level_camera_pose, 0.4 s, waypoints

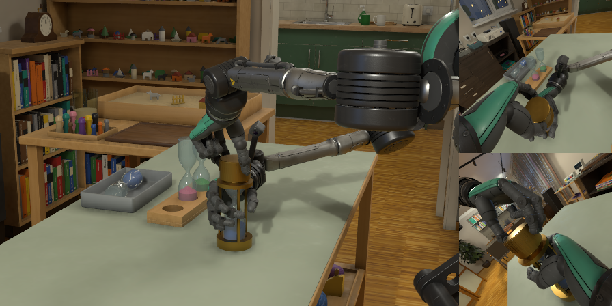R 27 394 1153, 34 20 -92, -93 -6 -36, 21, tips 17 29 122, 21 81 126, 6 48 125, -13 63 121, -27 74 109. L 12 318 1184, 31 93 20, 57 -1 -82, 50, tips 16 -14 125, 24 -78 125, 7 -79 125, -10 -41 58, -22 -40 53. Base. Camera 477, 0 24 97, 100 -1 0
R507599538534520408407494464021t500500500i500500500m500500500r500500500l500500500 L503579546531593520557499418050t500500500i500500500m500500500r500500500l500500500 B500500500

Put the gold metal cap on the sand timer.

R507599538540520410409494459006t500506499i500499500m499488494r500502500l499501500 L503579546538593499502499400035t500481497i499510499m500511498r500498498l500499498
